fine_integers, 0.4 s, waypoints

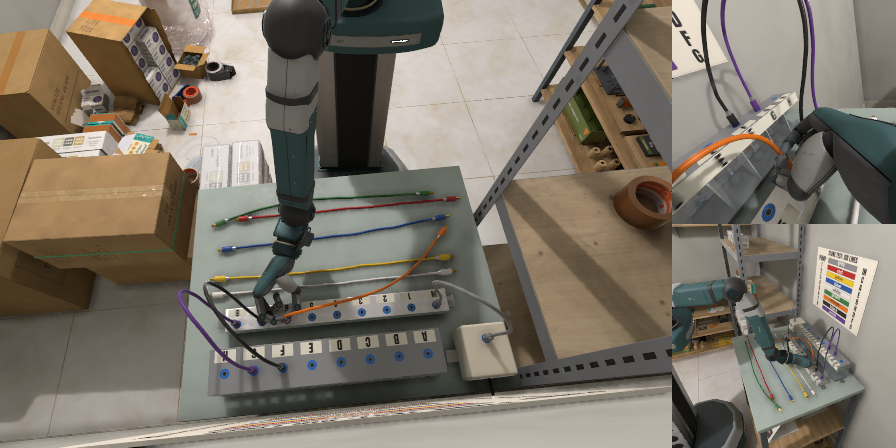R 735 -140 55, 81 38 -44, 43 -90 0, 0, tips 18 35 106, 19 51 109, 7 45 63. Base. Camera 884 -10 827, -44 -3 -90, -1 100 -3
73465,-13956,5536,-24281,-5457,-15092,0,1797,3461,10617,1932,5107,10853,671,4463,6288,0,0,0

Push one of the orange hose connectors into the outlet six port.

73059,-14196,5028,-24944,-5890,-13976,0,1899,4666,9930,2204,3759,9876,671,4465,6279,-1,0,-2
